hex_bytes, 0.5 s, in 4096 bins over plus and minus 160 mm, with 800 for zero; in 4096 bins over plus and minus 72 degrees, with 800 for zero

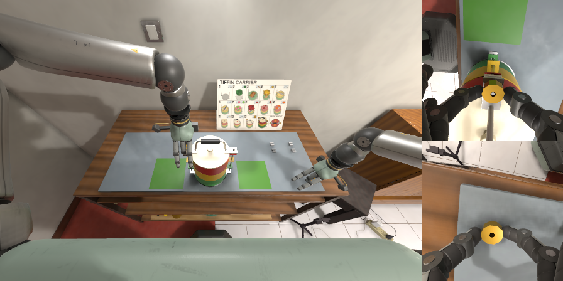R 494 665 278, 0 100 0, -97 0 -26, 22, tips 0 -22 145, 23 92 138, 0 18 146, -23 95 136. L -98 464 327, -1 100 -1, -1 1 100, 21, tips 0 21 145, 23 -78 145, 0 -18 146, -23 -78 145. Base. Head 0 52. Camera 696, 0 79 61, 100 0 0

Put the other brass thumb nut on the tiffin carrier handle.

7E68347187FE8027E3F078008008008007E68118008008008007AF836800800800800800800F28800800800800800800800800800800800800800800800800800
